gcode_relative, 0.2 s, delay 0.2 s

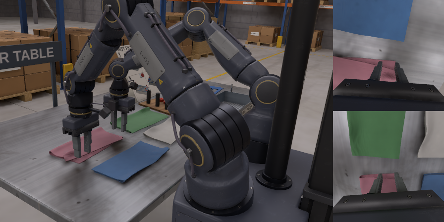R 566 -89 37, 0 0 -100, -99 -10 0, 32. L 524 131 36, 0 0 -100, -9 100 0, 33. Base. Camera -159 743 491, 50 -80 -33, -84 -54 5

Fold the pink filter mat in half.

T1 G91 G1 X0.2 Y0.0 Z-0.8
T2 G91 G1 X0.5 Y-0.1 Z-1.3
